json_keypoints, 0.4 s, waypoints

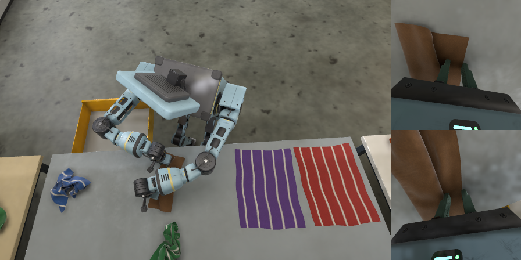R 429 -30 815, -1 0 -100, 6 -100 0, 27. L 615 -14 816, 0 1 -100, 9 -100 -1, 27. Base. Camera 707 327 2000, -41 -20 -89, -34 94 -5
{"right": {"points": [430.5, -29.9, 934.9, 427.7, -6.5, 814.9, 430.7, -53.6, 814.9]}, "left": {"points": [615.0, -14.8, 935.7, 616.6, -37.1, 815.4, 612.6, 10.1, 816.0]}, "base": [0.0, 0.0, 0.000]}

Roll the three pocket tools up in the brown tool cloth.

{"right": {"points": [430.5, -30.0, 930.9, 427.7, -6.5, 810.9, 430.7, -53.6, 810.9]}, "left": {"points": [614.9, -14.8, 931.7, 616.6, -37.1, 811.4, 612.6, 10.1, 812.0]}, "base": [-0.6, -0.2, 0.001]}
